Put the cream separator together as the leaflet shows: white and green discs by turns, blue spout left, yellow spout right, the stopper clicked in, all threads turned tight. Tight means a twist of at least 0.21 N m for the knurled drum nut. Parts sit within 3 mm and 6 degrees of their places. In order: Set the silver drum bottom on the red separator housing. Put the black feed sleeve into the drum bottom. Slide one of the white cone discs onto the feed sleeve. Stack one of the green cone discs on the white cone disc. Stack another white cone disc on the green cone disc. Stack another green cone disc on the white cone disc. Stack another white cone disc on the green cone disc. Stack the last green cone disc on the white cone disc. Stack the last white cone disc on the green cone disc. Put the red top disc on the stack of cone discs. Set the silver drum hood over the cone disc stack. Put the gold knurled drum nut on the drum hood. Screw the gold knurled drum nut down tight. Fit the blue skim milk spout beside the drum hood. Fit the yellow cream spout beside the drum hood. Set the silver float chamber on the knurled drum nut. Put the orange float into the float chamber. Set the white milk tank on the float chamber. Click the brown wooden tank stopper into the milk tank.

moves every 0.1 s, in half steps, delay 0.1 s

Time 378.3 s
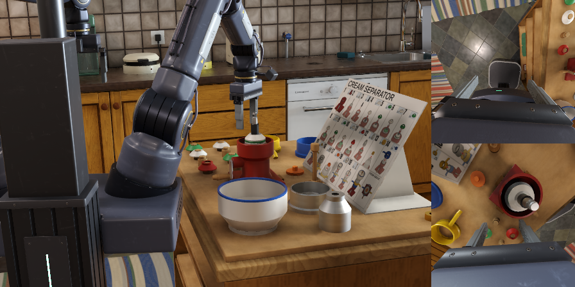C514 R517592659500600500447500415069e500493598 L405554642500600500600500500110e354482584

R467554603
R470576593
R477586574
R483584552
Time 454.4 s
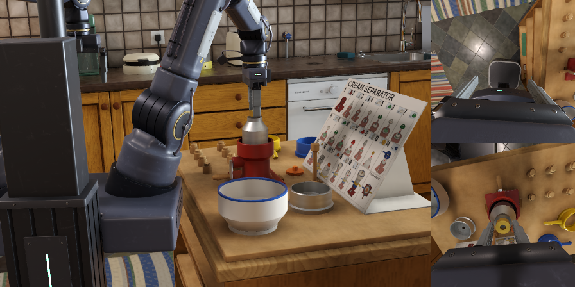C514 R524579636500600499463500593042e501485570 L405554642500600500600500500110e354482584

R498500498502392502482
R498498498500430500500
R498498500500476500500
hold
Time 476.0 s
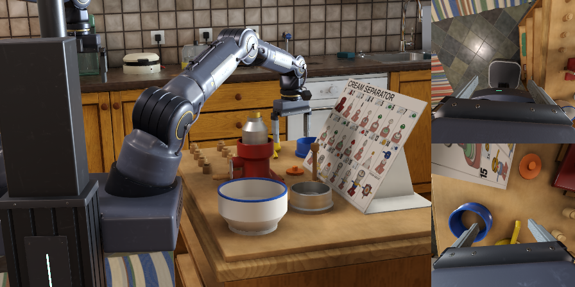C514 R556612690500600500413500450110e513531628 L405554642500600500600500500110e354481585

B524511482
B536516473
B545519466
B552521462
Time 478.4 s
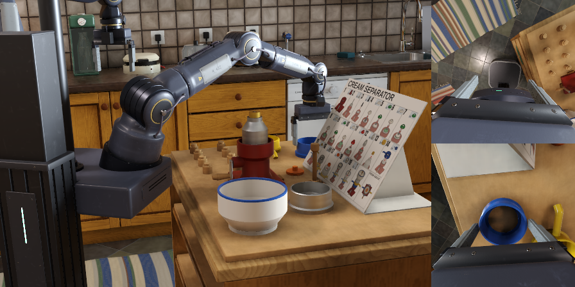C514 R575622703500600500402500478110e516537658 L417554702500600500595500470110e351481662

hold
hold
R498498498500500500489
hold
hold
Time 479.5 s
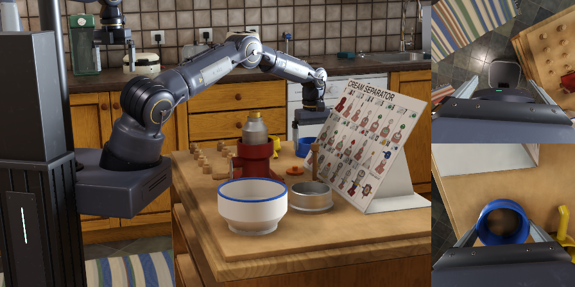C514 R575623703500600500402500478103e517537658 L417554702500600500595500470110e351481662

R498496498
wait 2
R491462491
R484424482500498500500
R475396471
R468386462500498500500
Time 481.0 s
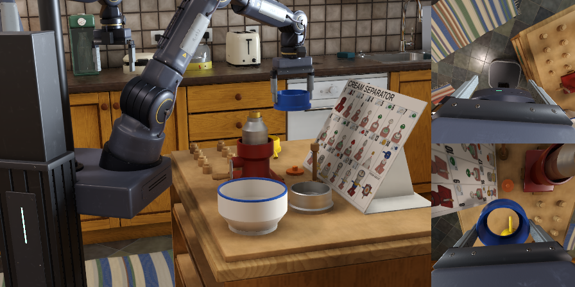C514 R552575672501600500404501472103e492489623 L417554701500600500595500470110e351481662

R423462402500496502500
R423466402
R421470404498498502500
R423478404498496500500
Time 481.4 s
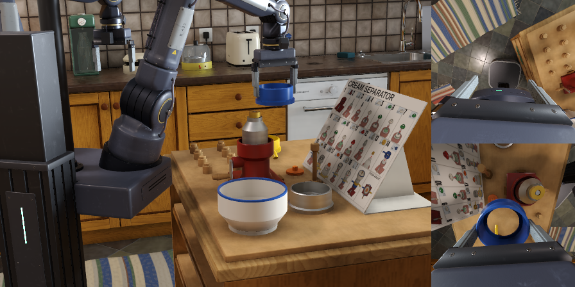C514 R536568652500600501405500470103e480483597 L417554702500600500595500470110e351482662

R437500422
R453518442
R474514469
hold
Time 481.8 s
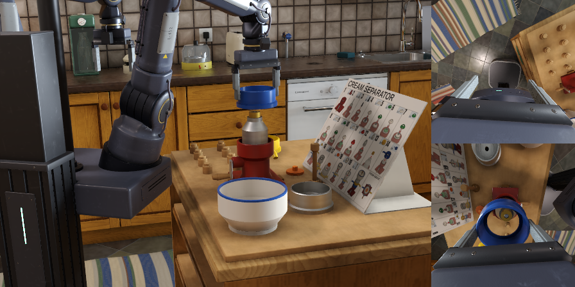C514 R524569636500600500405500468103e473484582 L417554701500600500595500470110e351482662

hold
R500498500
hold
hold
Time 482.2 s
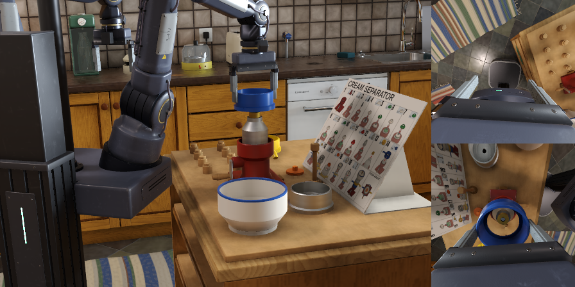C514 R524569636500600500405500468103e473484583 L417554702500600500595500470110e351482662

R498518498
R496538498
R496556500
R498568500502500500500
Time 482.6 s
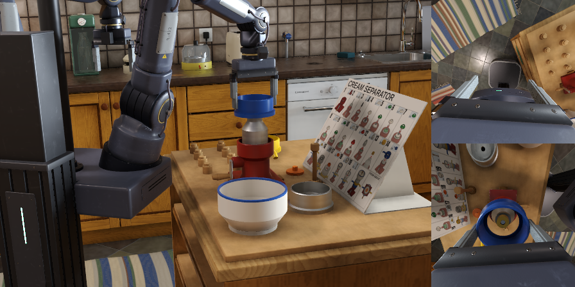C514 R524577636500600500405500468103e474483586 L417554701500600500595500470110e351482662

R498574498
R498572498
R498556498
R498534500500500500500
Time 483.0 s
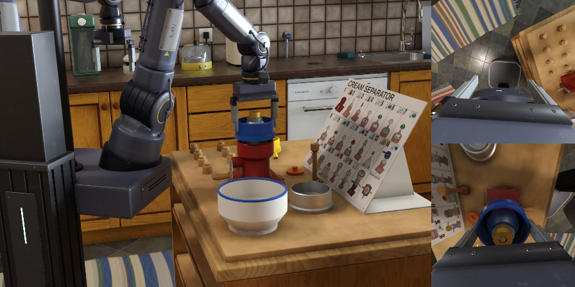C514 R524592636500600500405500468103e479483596 L417554702500600500595500470110e351482662

R498516500
hold
R496500498
hold
R498498498
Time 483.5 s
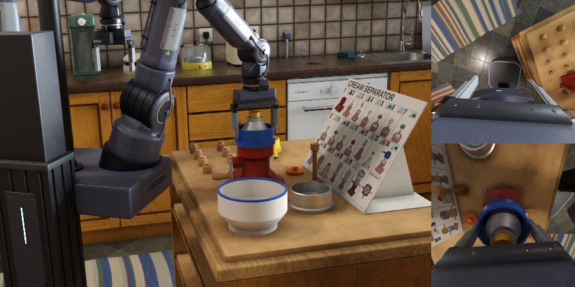C514 R524594636500600500405500468103e480483597 L417554702500600500595500470110e351481662

hold
hold
R498498500
R498498500500500500510
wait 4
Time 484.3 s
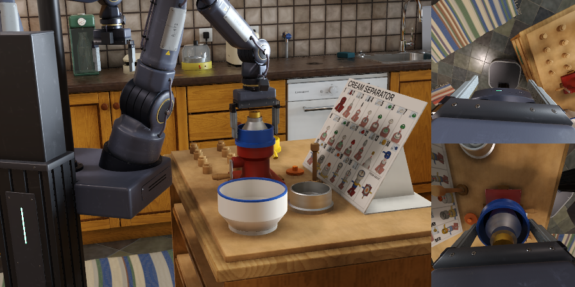C514 R524594636500600500405500468110e480483597 L417554702500600500595500470110e351482662

R498482498
R498458498
R498430498500488500500
R498412502500472500500
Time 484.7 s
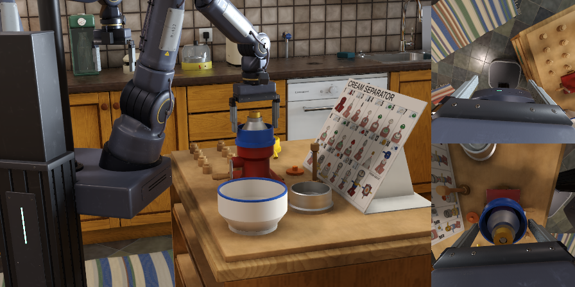C514 R524586636500600500406500465110e477483591 L417554702500600500595500470110e351482662

R503416539500454500500
R514434586500440500500
R518474613500430500500
R516516615500424500500
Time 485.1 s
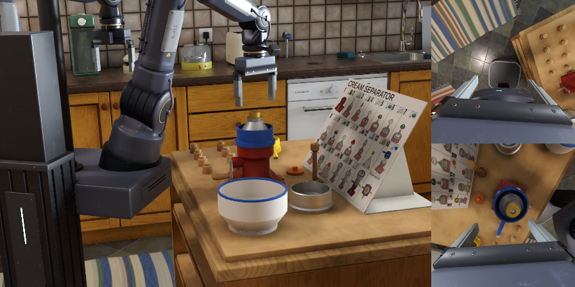C514 R526572651500600500429500430110e480483596 L417554701500600500595500470110e351481662

R515540607500420500500
R516550603500416500500
R515554594500418500500
R514556596502418500500
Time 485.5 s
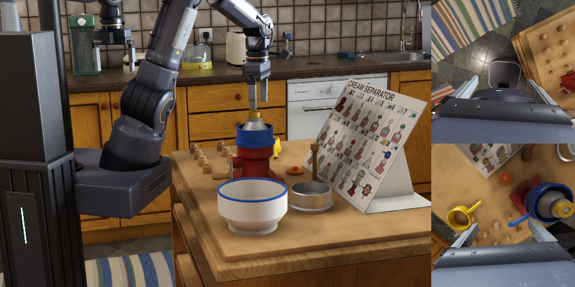C514 R529583674500600499483499401110e488486619 L417554702500600500595500470110e351481662

R515554593502420498500
R514556596502416498500
R516558597502418500500
R516560599502422500500
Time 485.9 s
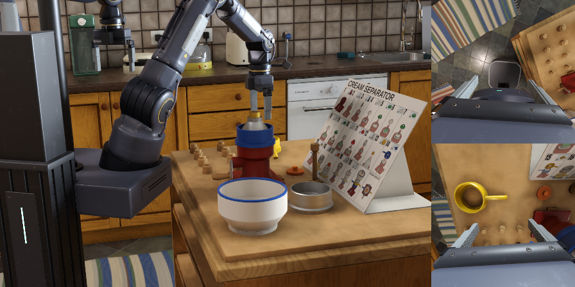C514 R532593693500600500536500407110e494493634 L417554702500600500595500470110e351481662

R516562599500428498500
R514562596500434498500
R512558582502448500500
R509552560502466500500
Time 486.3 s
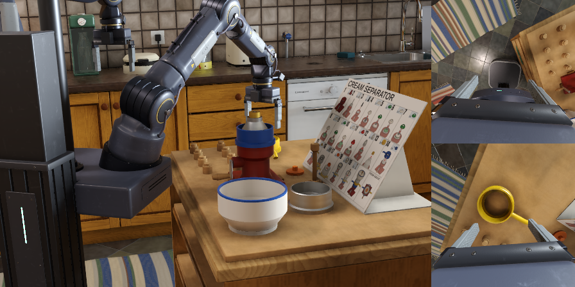C514 R535609716499600499580500440110e503513655 L417554702500600500595500470110e351481662

R506534535502482498500
hold
hold
R498498498500500500500
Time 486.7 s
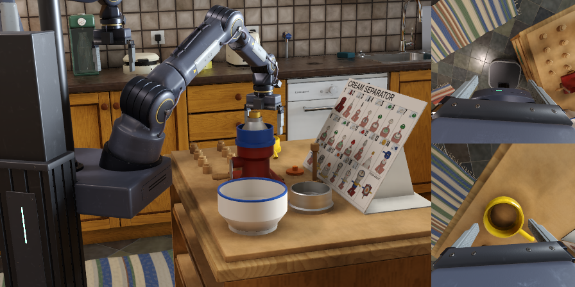C514 R536613720500600500585500447110e504518658 L417554701500600500595500470110e351481662

hold
hold
R498526498
R498552498
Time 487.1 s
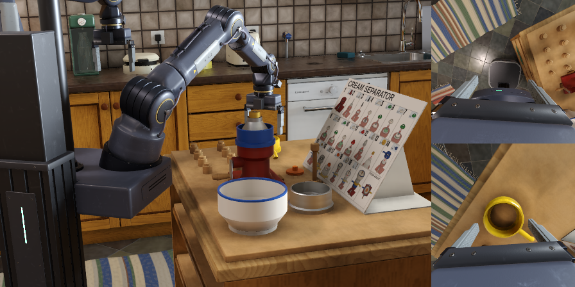C514 R536615721500600500585500447110e505519659 L417554701500600500595500470110e351481662

R500554498
R500536500
R498518498
hold
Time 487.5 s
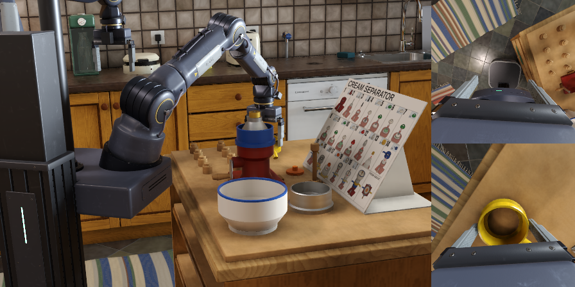C514 R536624721500600500585500447110e506523661 L417554702500600500595500470110e351481662

hold
R500496500500500498488
hold
R498498500500500500500
hold
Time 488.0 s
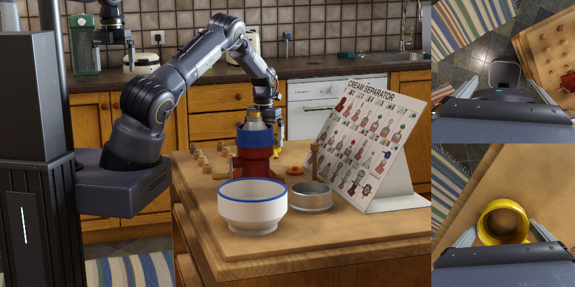C514 R537624721501600500585500447106e506523662 L417554702500600500595500470110e351481662

hold
hold
R496462487500500500493
R493424475500500500504
R492396463
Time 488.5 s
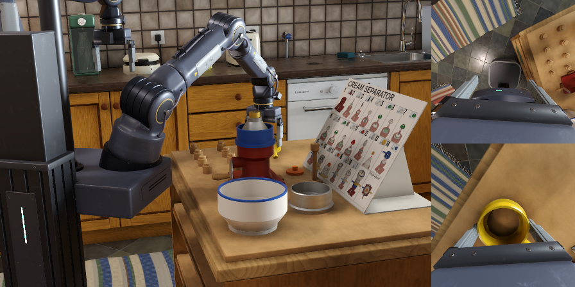C514 R536619719500600500585500447104e505518658 L417554702500600500595500470110e351481662

R490386452
R489386442
R488394434
R486402420500498500500
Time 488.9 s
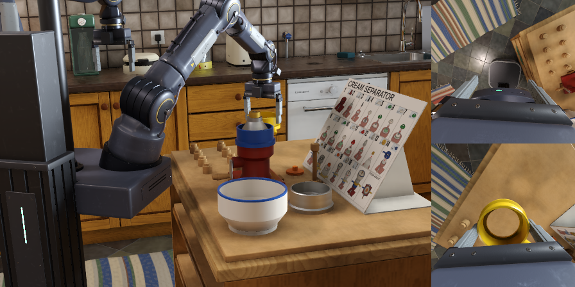C514 R535596708501600500585500447104e500501643 L417554702500600500595500470110e351481662

R483414407
R482428399
R481440391498498502500
R478450382
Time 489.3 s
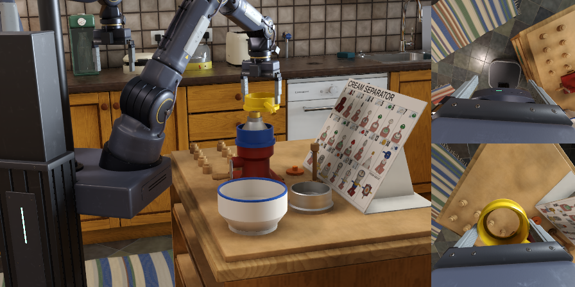C514 R532580691501600501585500447104e495491628 L417554701500600500595500470110e351481662

R478458382
R479462376
R479464376
R479472378
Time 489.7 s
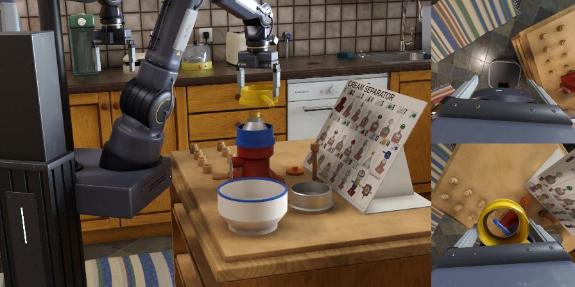C514 R528570662500600501586500448104e482483601 L417554701500600500595500470110e351481662

R478480380
R480500397
R487516424
R493516459498498500500
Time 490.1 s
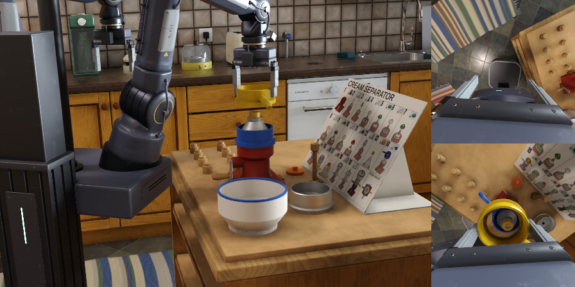C514 R524568639500600501586500448104e471482586 L417554701500600500595500470110e351482662

hold
hold
hold
R498514500500502500500
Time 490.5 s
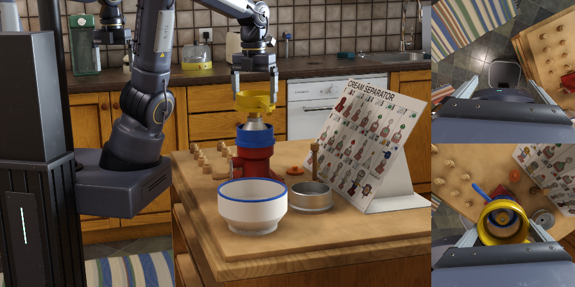C514 R524570636500600500586500449104e471482586 L417554702500600500595500470110e351482662

R498532502500504500500
R498552502
R500560500
R498548498
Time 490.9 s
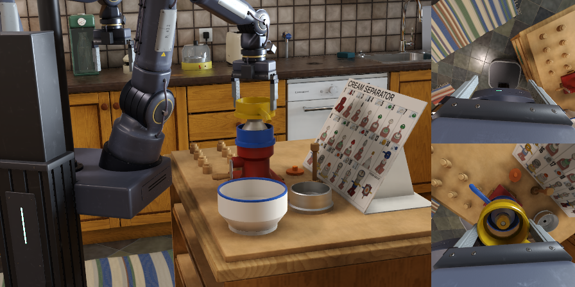C514 R524578636500600500585500448104e474482591 L417554702500600500595500470110e351482662

R496532498
R498514498
hold
hold
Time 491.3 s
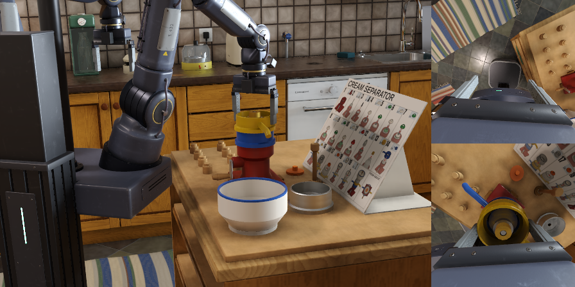C514 R524585636500600500585500447104e476482593 L417554702500600500595500470110e351481662

R498498500
R498498500500500500510
hold
hold
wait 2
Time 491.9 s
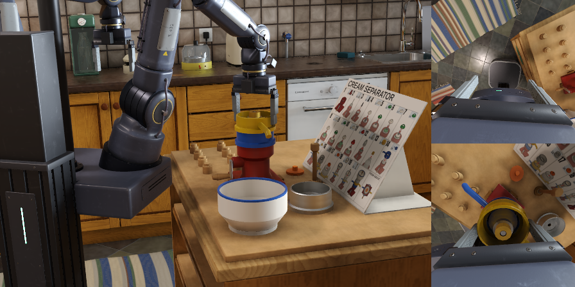C514 R524585636500600500585500447110e476482593 L417554702500600500595500470110e351482662

hold
R498496498
R498474498
R501450494
R514438469
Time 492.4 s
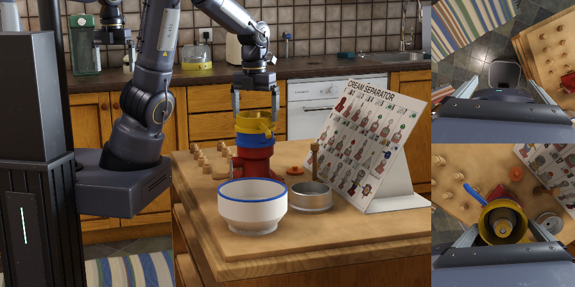C514 R524581636500600500585500448110e475482592 L417554702500600500595500470110e351482662

R531438441
R547458415
R559478398
R562496393
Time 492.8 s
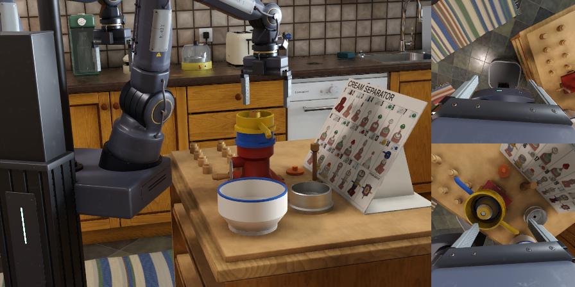C514 R533570622500600500585500448110e470482586 L417554701500600500595500470110e351482662

R562508393500502500500
R561528395
R556550406500500500500
R544576421
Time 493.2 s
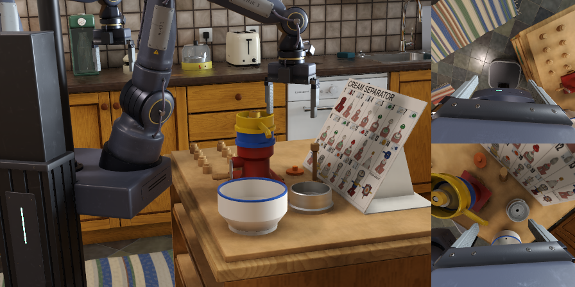C514 R548576598499600501585501447110e479482597 L417554701500600500595500470110e351482662

R534598438
R525616457
R515618474e590550535
R506606487e572546517
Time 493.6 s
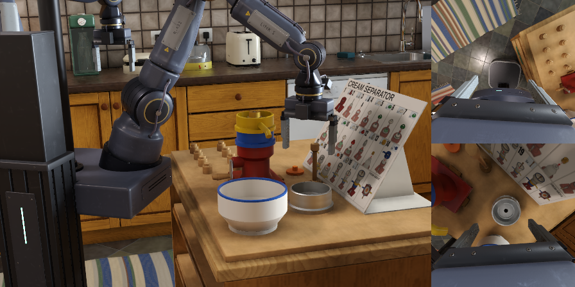C514 R555600587499600500585501447110e499491610 L417554702500600500595500470110e351482662

R499582494e553538511
R496548498
R498514500
hold
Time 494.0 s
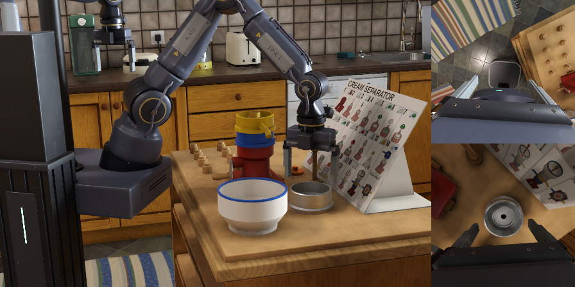C514 R555611587500600500585500447110e506497611 L417554702500600500595500470110e351482662

hold
R498528500
R498556498
R498556498
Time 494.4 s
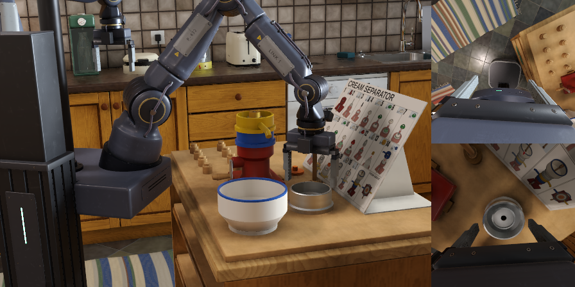C514 R555615587500600500585500447110e508498611 L417554701500600500595500470110e351482662

R498538500
R498518500
hold
hold
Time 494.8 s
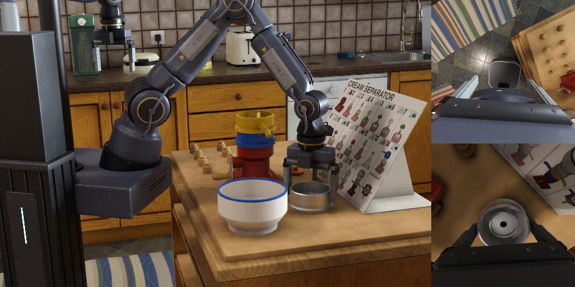C514 R555623586500600500585500447110e513503612 L417554702500600500595500470110e351482662

R498498500500500498488
hold
hold
hold
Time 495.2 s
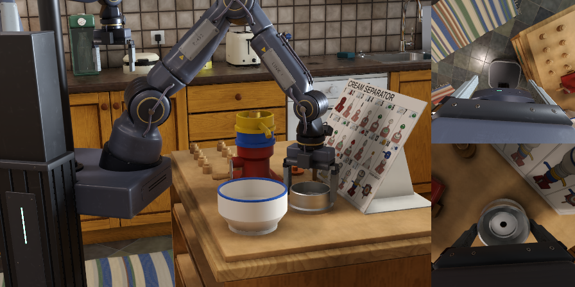C514 R555623587500600500585500447106e513503612 L417554701500600500595500470110e351482662

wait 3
R498498500500500500495
hold
hold
R498460500
R498420500
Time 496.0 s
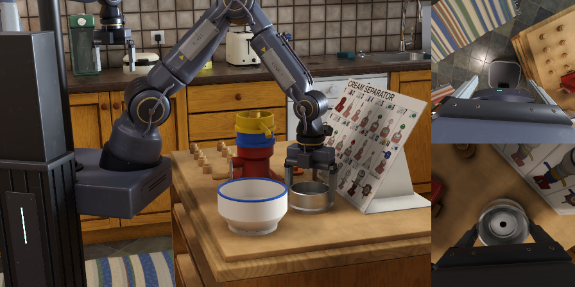C514 R555622587500600500585500447102e511501612 L417554701500600500595500470110e351482662

R494392503
R491380509
R488376517
R483380522
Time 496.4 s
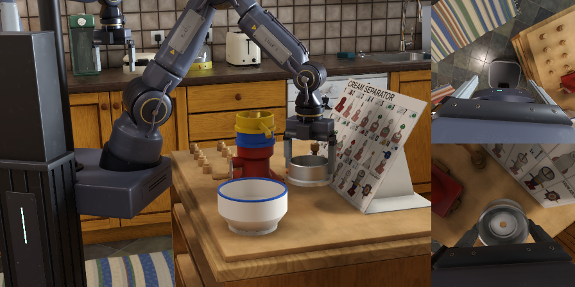C514 R554598588501600500585499447102e494488607 L417554702500600500595500470110e351482662

R475386535
R468392550
R455412567
R447432584
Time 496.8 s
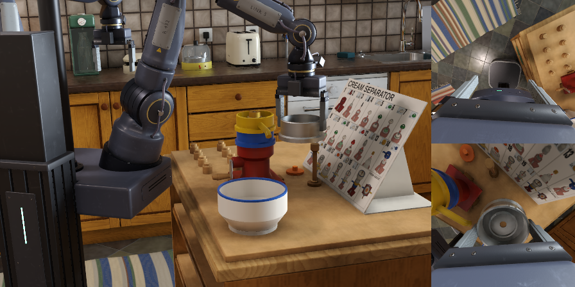C514 R549575597501600500585499447102e476482594 L417554701500600500595500470110e351482662

R440456597
R437480603
R434492609
R435498605
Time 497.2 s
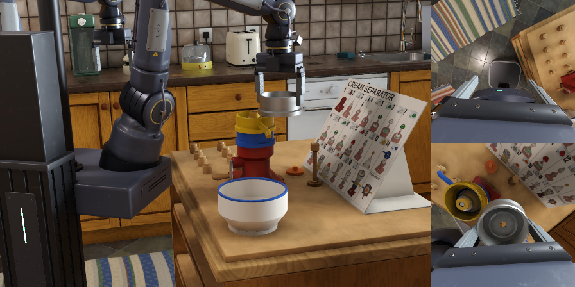C514 R536567618501600500585499447102e469482585 L417554701500600500595500470110e351482662

R442504592
R455508571
R475506539
R491502511
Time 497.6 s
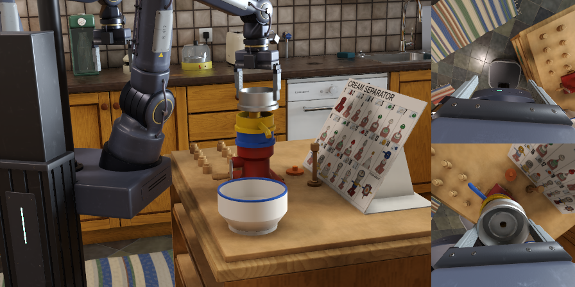C514 R524568636501600500585499447102e470483586 L417554702500600500595500470110e351482662

hold
hold
R500512500
R500526500
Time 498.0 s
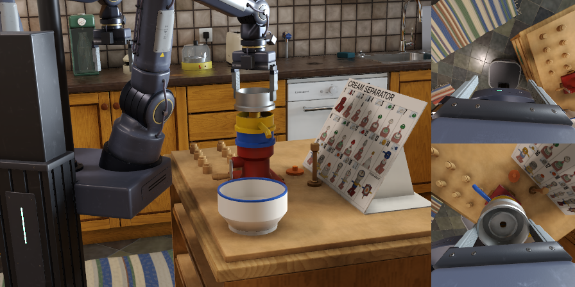C514 R524568636500600500585500447102e470483586 L417554701500600500595500470110e351482662

R498528498
R498522498
R498512498
hold
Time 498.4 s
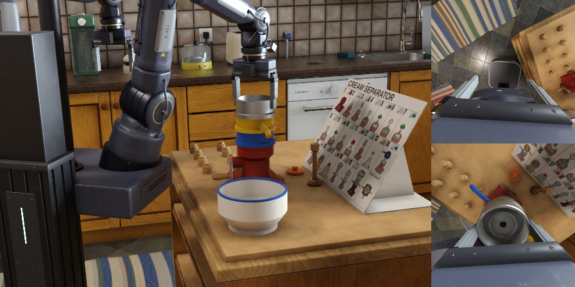C514 R524574636500600500585500447102e472482588 L417554702500600500595500470110e351482662

hold
R498500498500500500510
hold
hold
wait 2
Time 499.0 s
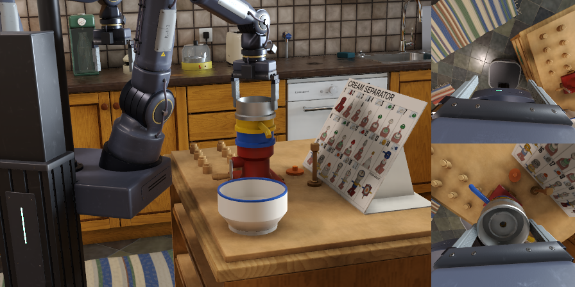C514 R524575636500600500585500447110e472482588 L417554702500600500595500470110e351482662

hold
R498484500
R498462500
R506436503500498500460
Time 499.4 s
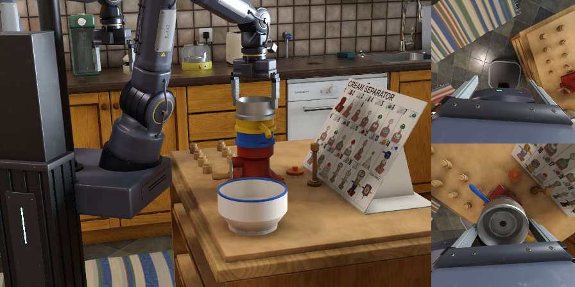C514 R524571636500600500585500447110e471482587 L417554702500600500595500470110e351482662

R521416511500494500460
R547430528500488500460
R579470548500480500500
R592522556500478500460
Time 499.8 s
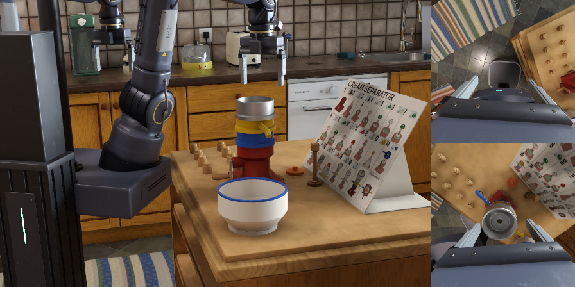C514 R534558642500600500589500455087e476482593 L417554701500600500595500470110e351482662

R588560551500476500460
R570588539500474498471
R549608526500474498500
R532618518500474498500
